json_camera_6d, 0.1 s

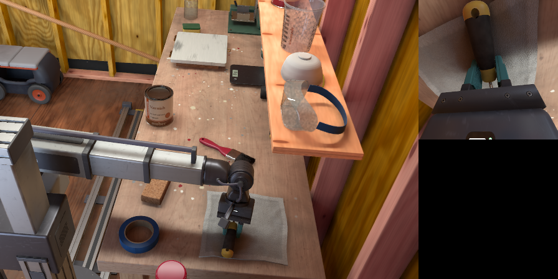R 67 259 1162, -10 88 46, -97 -19 14, 28. Camera 957, 6 -77 -64
{"arm": {"position": [0.067, 0.259, 1.162], "rotation": [-0.210, 0.428, -0.879, -0.972, -0.186, 0.142], "gripper": 0.028}}

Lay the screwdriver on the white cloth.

{"arm": {"position": [0.066, 0.262, 1.165], "rotation": [-0.221, 0.535, -0.816, -0.972, -0.188, 0.140], "gripper": 0.027}}
